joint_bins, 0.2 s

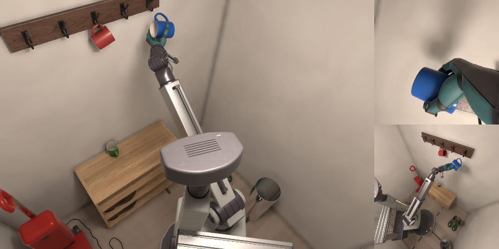R joints -41 126 238 -44 -45 -113, 715 406 1576, 85 -15 50, 49 55 -68, 69, tips 15 2 123, 21 87 123, 4 86 123, -12 86 120, -28 95 102. Torso joints 641. Camera -368 244 2267, 61 -1 -79, 10 -99 9

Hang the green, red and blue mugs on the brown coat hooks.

129 130 140 130 128 123 148 129 127 128 128 128 128 128 128 128 128 128 128 130 128 128 128
